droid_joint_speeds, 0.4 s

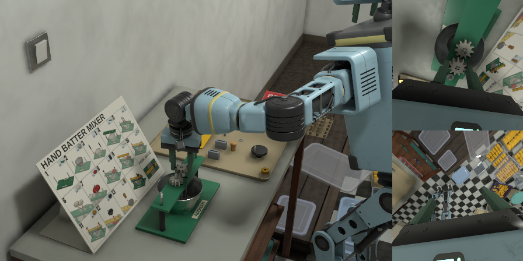R joints 11 126 26 117 126 -83 37, 383 -347 346, 0 0 -100, 0 -100 0, 110. L joints 94 109 -83 95 -84 79 113, 264 679 142, 1 0 -100, 80 60 0, 40. Torso joints 442. Base. Camera -730 1453 1067, 65 -54 -53, -64 -77 1

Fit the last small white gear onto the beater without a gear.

[0.00, 0.00, 0.00, 0.00, 0.00, 0.00, 0.00, 0.00, -0.02, -0.01, -0.05, -0.01, 0.00, -0.07, 0.00, 0.71, 0.000, 0.000, 0.000, 0.000]
